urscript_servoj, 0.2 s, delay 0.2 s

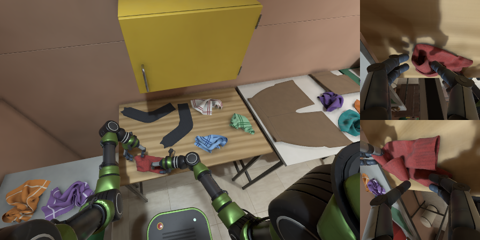R joints -21 -10 90 80 -56 87, 400 70 811, 12 58 -81, -16 -79 -59, 37, tips 0 -28 146, 12 26 147, -12 26 147. L joints 6 14 77 44 -106 98, 486 185 826, -28 -6 -96, 2 -100 5, 44, tips 0 31 145, 12 -30 147, -12 -30 146. Torso joints 682. Base. Head -9 54. Camera 104 -11 1678, 57 -9 -81, -15 -99 0
servoj([-0.3605, -0.1802, 1.5729, 1.3959, -0.9845, 1.5160]) # right
rq_move(181) # right
set_thumb([0.000, -0.028, 0.146]) # right
set_index([0.012, 0.026, 0.147]) # right
set_middle([-0.012, 0.026, 0.147]) # right
servoj([0.1015, 0.2387, 1.3507, 0.7618, -1.8571, 1.7101]) # left
rq_move(166) # left
set_thumb([0.000, 0.031, 0.145]) # left
set_index([0.012, -0.030, 0.147]) # left
set_middle([-0.012, -0.030, 0.146]) # left
set_torso([0.682])
set_base([0.000, 0.000, 0.0000])
set_head([-0.1517, 0.9509])

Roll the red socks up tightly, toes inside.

servoj([-0.3605, -0.1798, 1.5710, 1.3979, -0.9847, 1.5137]) # right
rq_move(180) # right
set_index([0.012, 0.027, 0.147]) # right
servoj([0.1228, 0.3124, 1.1614, 0.7954, -1.8479, 1.6928]) # left
rq_move(177) # left
set_thumb([0.000, 0.028, 0.145]) # left
set_index([0.012, -0.027, 0.147]) # left
set_middle([-0.012, -0.027, 0.147]) # left
set_base([0.000, 0.000, 0.0001])
set_head([-0.1517, 0.9495])
